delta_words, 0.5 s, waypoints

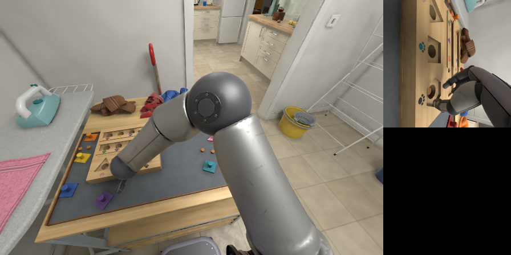R -187 487 302, 34 87 35, -69 -3 73, 16, tips 13 20 105, 13 59 105, 5 37 62, -8 34 56. Base. Head -12 47. Camera 1400, 0 73 68, 100 0 0

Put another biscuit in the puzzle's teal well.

R right 2 up 78 away 2 tipnear 21 tipleft 20 open 2t500498500i500502500m500500500r500500499 B500500500
